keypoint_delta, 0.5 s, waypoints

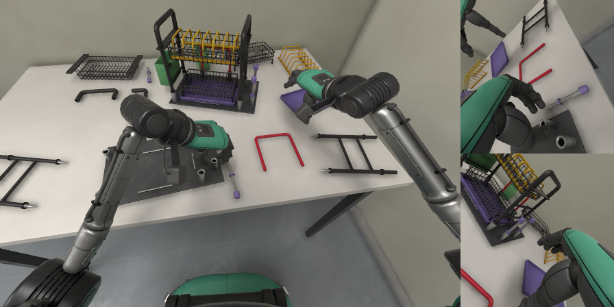R 189 343 435, 3 91 40, -35 -37 86, 96, tips 15 -12 123, 21 106 124, 4 106 125, -13 107 122, -28 104 102. L -39 401 277, -6 99 14, -93 -1 -38, 25, tips 15 -27 124, 24 -67 126, 6 -67 125, -10 -40 66, -22 -39 60. Base. Head -3 45. Camera 504, 1 80 60, 100 -1 0

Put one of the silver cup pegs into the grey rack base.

R500500500t500500500r500500500 L548532494509504475522503461t500500500i500500500m500500500r500500500l500500500
